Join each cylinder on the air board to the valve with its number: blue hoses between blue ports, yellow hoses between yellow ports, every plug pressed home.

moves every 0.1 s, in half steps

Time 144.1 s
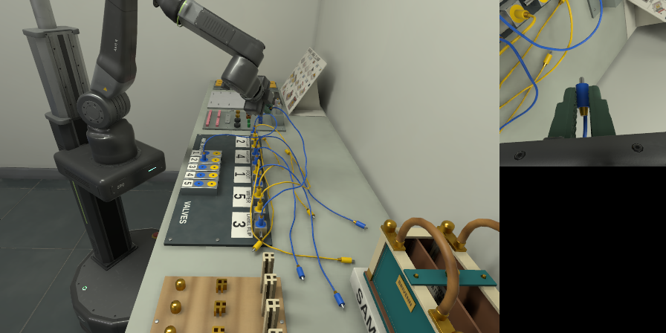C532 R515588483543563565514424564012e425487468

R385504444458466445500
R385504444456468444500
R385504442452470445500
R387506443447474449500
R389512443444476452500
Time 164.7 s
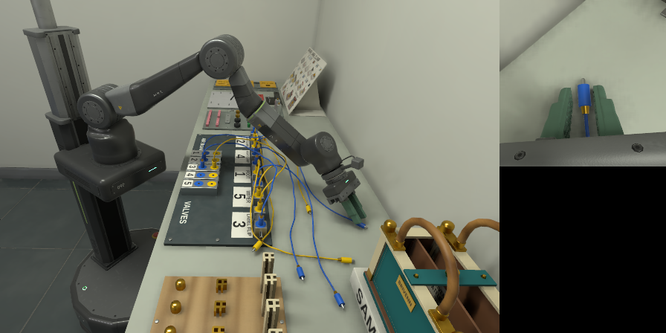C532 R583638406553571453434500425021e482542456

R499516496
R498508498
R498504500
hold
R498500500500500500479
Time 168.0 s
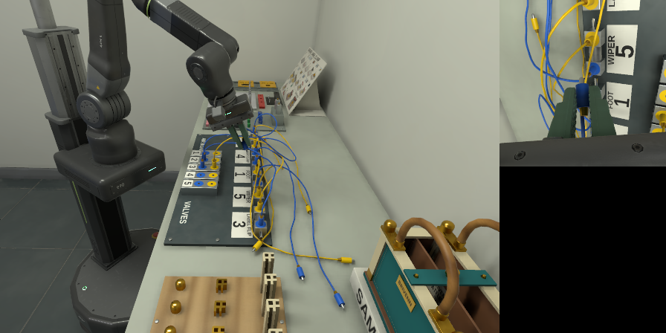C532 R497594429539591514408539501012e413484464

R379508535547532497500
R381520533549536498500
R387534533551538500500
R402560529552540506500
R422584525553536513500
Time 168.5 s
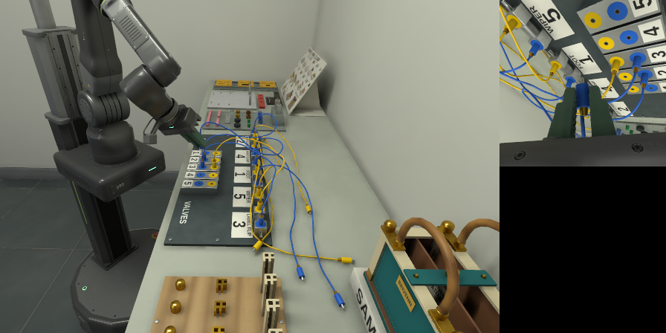C532 R467601439550578538417530548012e402482462

R453602519547526520500
R480606518540514522500
R504586529527506518500
R517556538513500509500
R519526536
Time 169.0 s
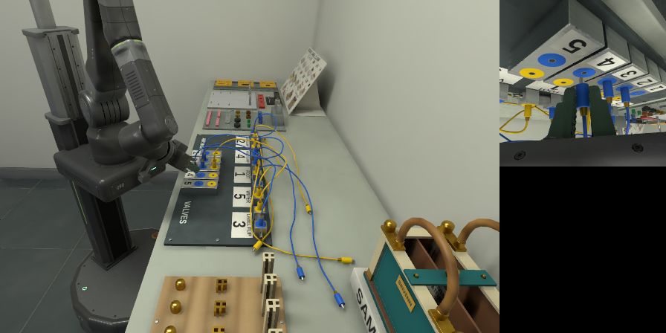C532 R463625446545570555422500563012e424494438

R515506525
hold
R501498504500500500500
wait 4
R500500502
hold
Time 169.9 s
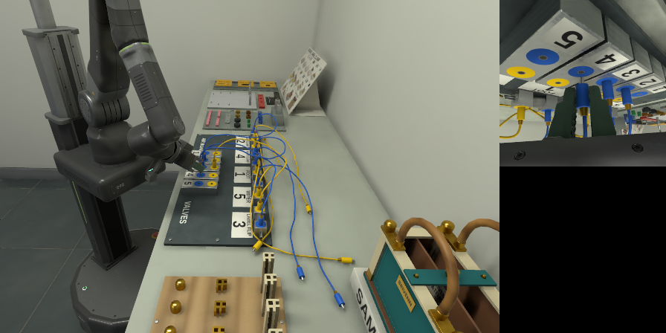C532 R465626449544570555422500563012e426494439

hold
hold
R500504500
R498508500
R498508500
R498508502
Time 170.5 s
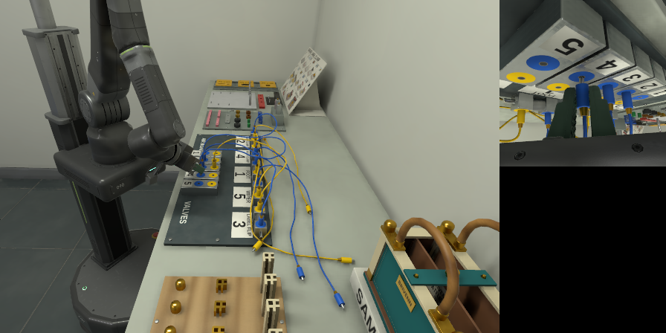C532 R465628449544570556422500563012e427495438

R500512502
R500518502
R500522502500500502500
R502526502
R501526504
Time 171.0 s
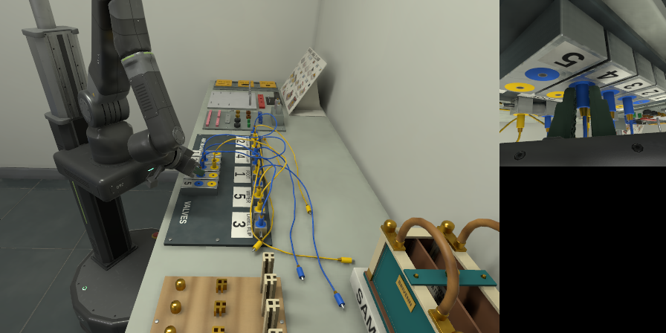C532 R465630449545569557422500563012e430498435

R501524504
hold
hold
R500514502497500504500
R500506502500500502500
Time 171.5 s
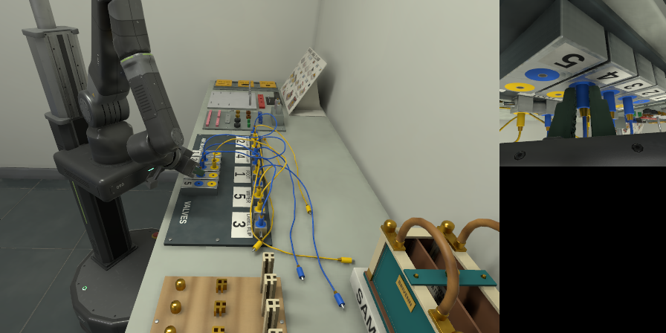C532 R465630449546568557422500563012e430498434

R500500500
R500496502
hold
hold
R500496500500500498510
R500496500500500498509
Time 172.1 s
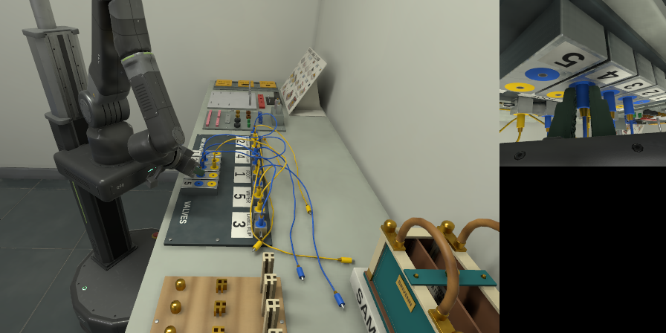C532 R465630449546569556422500563012e429498435

hold
hold
R495492497
R488478489
R485448483496500497503
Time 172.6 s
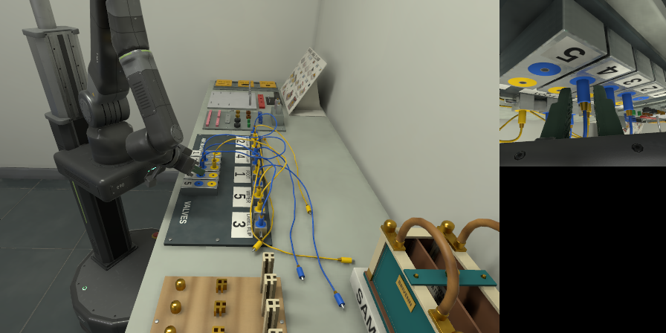C532 R464627448546569557422500563021e427496436

R489414475489500492500
R497390475476496485500
R509382477461488482500
R529390469450480484500
R551408447445474489500
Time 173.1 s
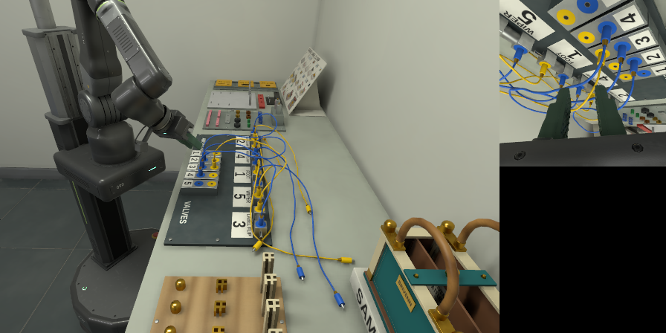C532 R465600440551576540419526552024e401481463

R572432427445472497500
R586458415445474507500
R592480408447478512500
R594492407448480514500
R595498405449484512500
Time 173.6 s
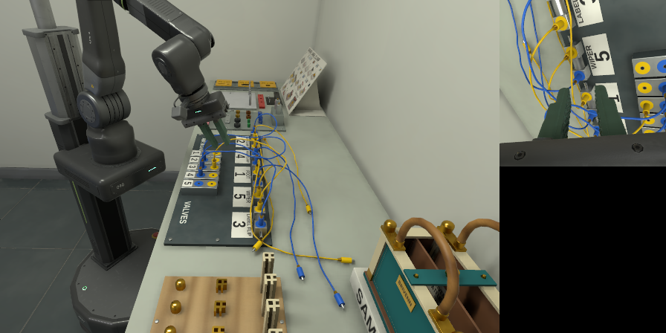C532 R488588417539592509408537514024e407482464

R596500405449486510500
R595502405451488511500
R595504405451490509500
R595508405452490507500
R595518405452488507500
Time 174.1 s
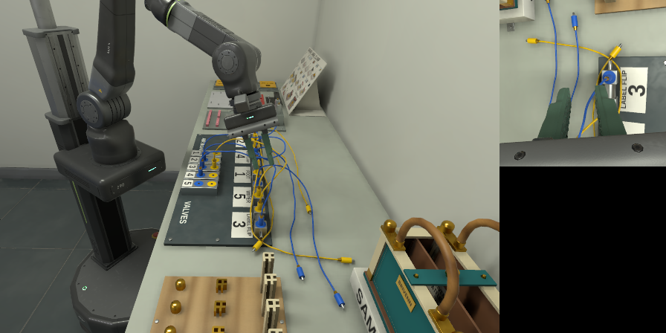C532 R514588391531590470405529488024e430491456

R590532408456488507500
R585550413460486508500
R577568422462484509500
R567586430465482511500
R560598436471484513500
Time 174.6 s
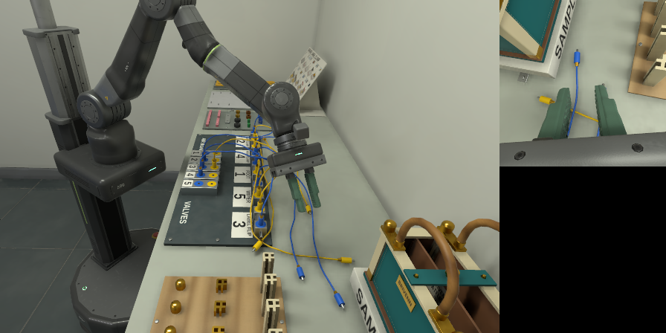C532 R537602369530577443406511467024e454510445

R553608441478486510500
R543606447484488507497
R534598454491494504500
R522578462495498503500
R509554473
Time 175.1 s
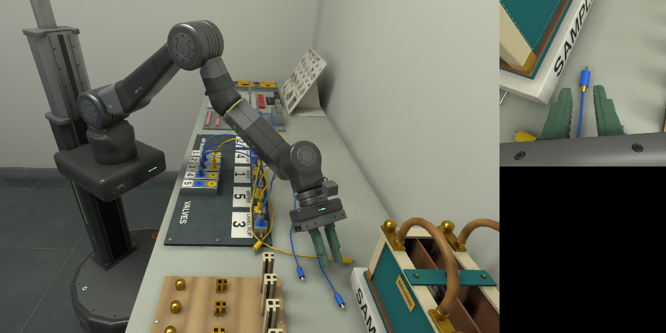C532 R549627356529571436409500458021e469533434

R503528486498500500503
R499512496
R498504500500500500500
hold
hold
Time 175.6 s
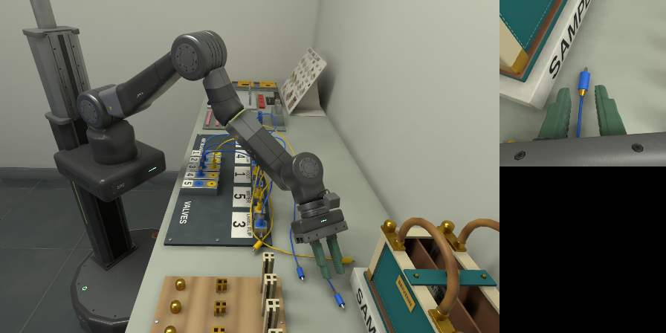C532 R550631354529571436409500458024e471536432

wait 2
R502512488500502500500
R507524475
R510530469500502500500
R510528471
R506526481500502500500
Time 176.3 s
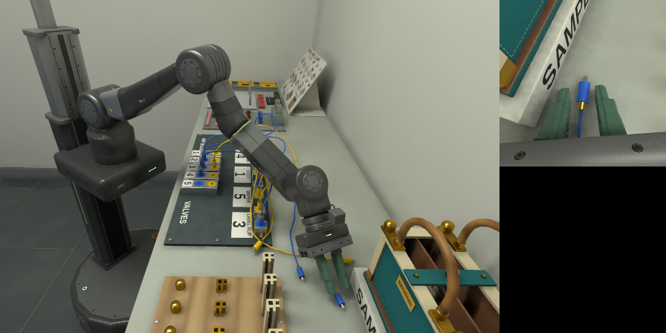C532 R552637348528571435409500460024e473545429

R502522490
R499514496
R498510500
hold
hold
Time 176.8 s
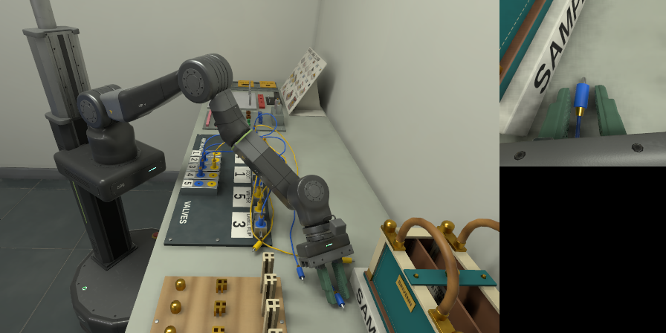C532 R553641346528571435408500460024e475548428

hold
R498500502500500500476
hold
hold
hold
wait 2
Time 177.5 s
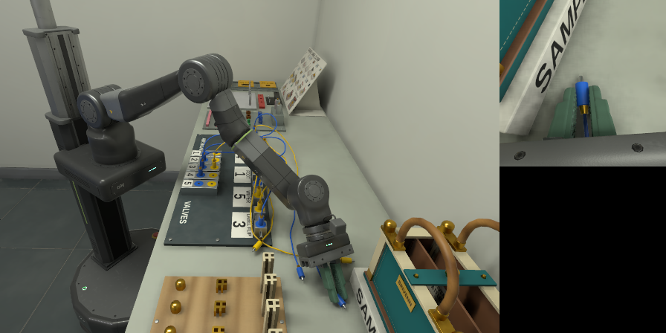C532 R553641346528571435408500460012e475548428

hold
hold
R496482501
R493460505
R480426516502500498500
R468402528503502496500
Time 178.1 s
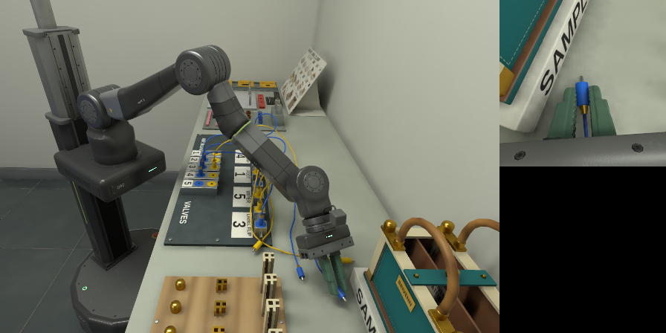C532 R551633348528571435408500460012e472541430

R458386535507506495500
R453388540511508494500
R447392542516512491500
R440396547523516488500
R431406558529516489500
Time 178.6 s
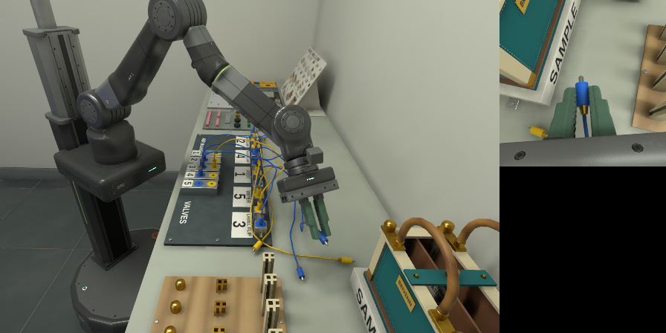C532 R538603358529576442406512469012e457514440

R424420566533516490500
R414440575535516491500
R406458581538514493500
R399476586542514494500
R399490588546512495500
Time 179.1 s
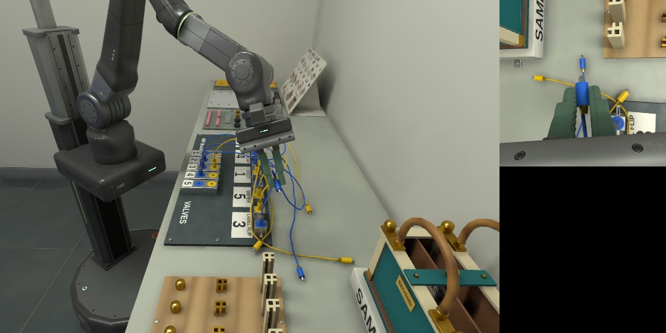C532 R515589379530589465404528489012e434494451

R396498589548512495500
R396502589548512493500
R398502590547514491500
R398502590547516491500
R398504590549518489500
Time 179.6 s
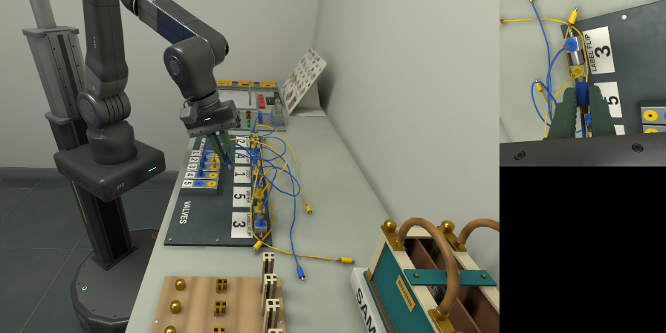C532 R488589403535594500407535515012e412484459

R401510588551520488500
R405526585553522488500
R413548578555526491500
R430576564557528499500
R450598547558526505500
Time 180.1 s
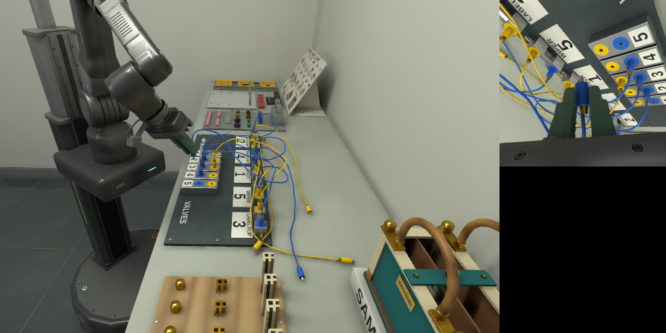C532 R464599425547581534418526551012e403482458

R473612533553520513500
R491610527542512515500
R510588533526504511500
R520558541513500507500
R519528536505498505500
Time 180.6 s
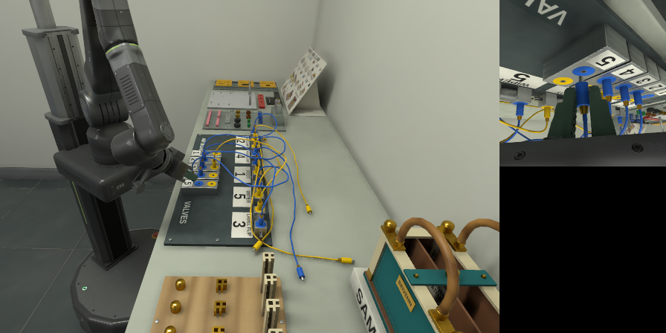C532 R463624434544570555422499563012e423495433

R515508525
R507498514
R501498504
hold
hold
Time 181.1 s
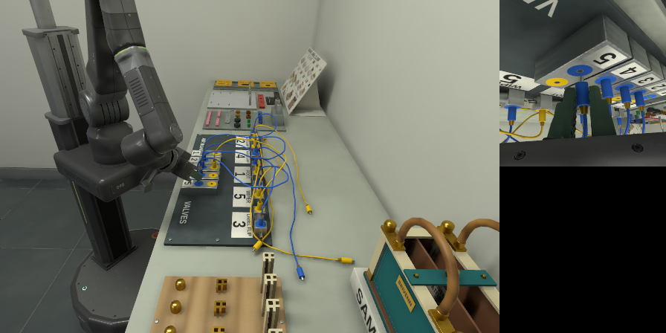C532 R465626437543571556422498563012e425496434

R500502500
R500506500498500498500
R500508500
R500510502
R500512502
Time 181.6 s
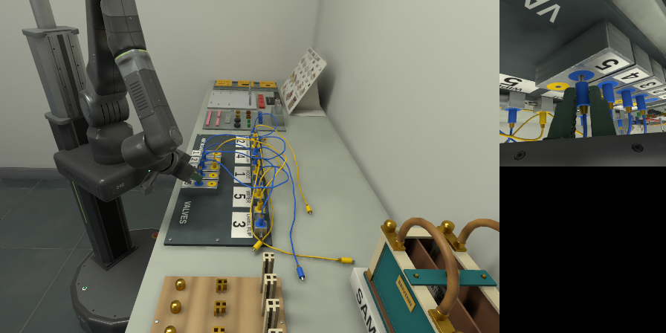C532 R465627437544570556422499563012e426497432

R500516502
R500522502
R502526502
R502528502
R501524504
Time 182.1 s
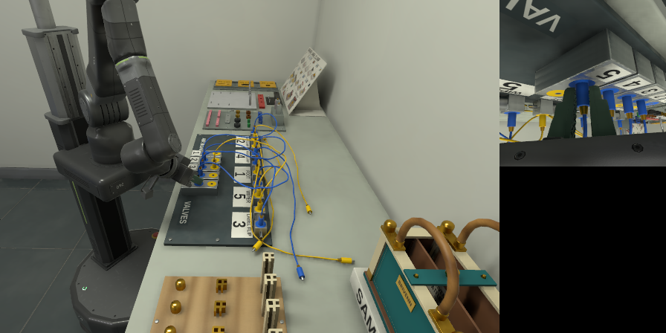C532 R465630437545569557422499562012e428499429

hold
hold
R502514502497500504500
R500504502498500500500
R500498500
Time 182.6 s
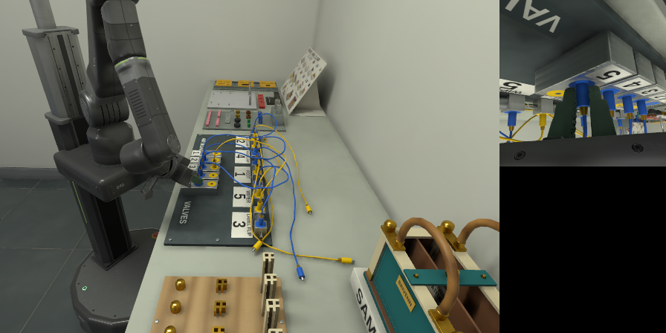C532 R465630437546568557422500563012e428500429

R500496500
hold
hold
R500494500500500498510
R500494500500500498509
hold
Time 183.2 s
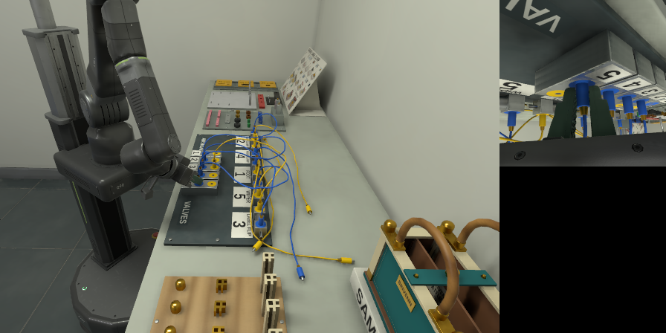C532 R465629437546568557422500563021e428499429

hold
hold
hold
R496492499
R490478490
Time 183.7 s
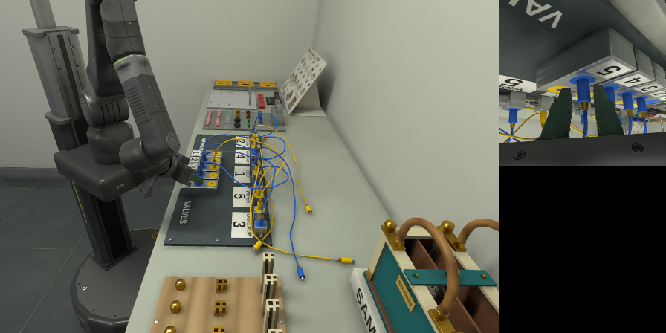C532 R465628436546568557422500563021e427499430

R487448483496500499500
R490414480491500494500
R503392484481492492500
R526388493467480493500
R555404501457468500500
